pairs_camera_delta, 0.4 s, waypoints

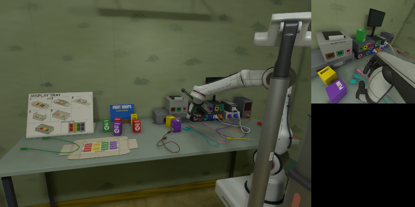R 246 105 1336, -32 79 52, 67 -19 71, 16, tips 24 40 155, 24 93 157, 9 62 106, -14 57 94, -30 55 84. Base. Camera 1391, 1 -96 -27

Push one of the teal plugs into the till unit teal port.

position x=+18 y=+60 z=+50 rotation rx=+2.2 ry=+7.0 rz=-0.5 grip=-1 thumb thumb_x=+0 thumb_y=+0 thumb_z=+0 index index_x=+0 index_y=-1 index_z=+0 middle middle_x=+0 middle_y=-1 middle_z=+0 ring ring_x=+0 ring_y=+0 ring_z=+0 little little_x=+0 little_y=+0 little_z=+0 | base forward=+0 left=+0 turn_left=+0.0
